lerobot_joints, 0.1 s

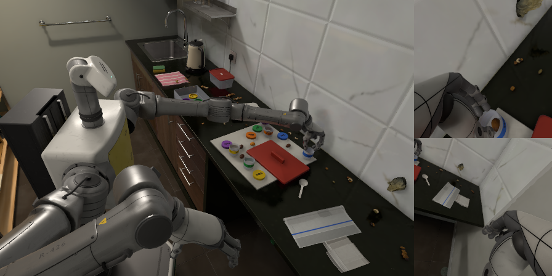R joints 76 122 -49 124 -73 70 -150, 402 -380 315, 0 0 -100, 100 0 0, 104, tips 9 -10 133, 25 112 135, 6 113 135, -11 113 131. L joints 76 29 -50 37 52 -60 28, 919 281 71, 0 0 -100, -100 -9 0, 26, tips 15 -30 134, 26 -72 136, 7 -72 136, -11 -44 68. Torso joints 600. Base. Camera 389 -676 855, 3 79 -61, 100 0 4
{"right_j1.pos": 76.3, "right_j2.pos": 122.0, "right_j3.pos": -49.1, "right_j4.pos": 124.2, "right_j5.pos": -72.7, "right_j6.pos": 69.9, "right_j7.pos": -150.1, "right_grip.pos": 100, "right_thumb_x.pos": 8.8, "right_thumb_y.pos": -10.0, "right_thumb_z.pos": 133.1, "right_index_x.pos": 24.9, "right_index_y.pos": 112.3, "right_index_z.pos": 134.9, "right_middle_x.pos": 6.5, "right_middle_y.pos": 112.7, "right_middle_z.pos": 135.3, "right_ring_x.pos": -11.4, "right_ring_y.pos": 113.1, "right_ring_z.pos": 131.3, "left_j1.pos": 76.0, "left_j2.pos": 28.8, "left_j3.pos": -50.3, "left_j4.pos": 36.6, "left_j5.pos": 52.0, "left_j6.pos": -60.0, "left_j7.pos": 28.0, "left_grip.pos": 25, "left_thumb_x.pos": 15.1, "left_thumb_y.pos": -29.8, "left_thumb_z.pos": 134.3, "left_index_x.pos": 25.9, "left_index_y.pos": -71.9, "left_index_z.pos": 135.7, "left_middle_x.pos": 7.1, "left_middle_y.pos": -71.8, "left_middle_z.pos": 135.5, "left_ring_x.pos": -11.0, "left_ring_y.pos": -43.6, "left_ring_z.pos": 68.0, "t1.pos": 600.1, "forward.pos": 0.0, "left.pos": 0.0, "turn_left.pos": 0.0}

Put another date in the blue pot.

{"right_j1.pos": 76.3, "right_j2.pos": 122.0, "right_j3.pos": -49.0, "right_j4.pos": 124.3, "right_j5.pos": -72.7, "right_j6.pos": 70.0, "right_j7.pos": -150.0, "right_grip.pos": 100, "right_thumb_x.pos": 8.8, "right_thumb_y.pos": -9.9, "right_thumb_z.pos": 133.1, "right_index_x.pos": 24.9, "right_index_y.pos": 112.2, "right_index_z.pos": 134.9, "right_middle_x.pos": 6.5, "right_middle_y.pos": 112.7, "right_middle_z.pos": 135.4, "right_ring_x.pos": -11.4, "right_ring_y.pos": 113.1, "right_ring_z.pos": 131.4, "left_j1.pos": 73.5, "left_j2.pos": 33.4, "left_j3.pos": -48.3, "left_j4.pos": 46.0, "left_j5.pos": 50.8, "left_j6.pos": -63.8, "left_j7.pos": 30.7, "left_grip.pos": 32, "left_thumb_x.pos": 14.1, "left_thumb_y.pos": -25.8, "left_thumb_z.pos": 134.4, "left_index_x.pos": 25.9, "left_index_y.pos": -76.0, "left_index_z.pos": 136.0, "left_middle_x.pos": 7.1, "left_middle_y.pos": -75.8, "left_middle_z.pos": 135.5, "left_ring_x.pos": -11.0, "left_ring_y.pos": -43.5, "left_ring_z.pos": 70.6, "t1.pos": 600.1, "forward.pos": 0.0, "left.pos": 0.0, "turn_left.pos": 0.0}
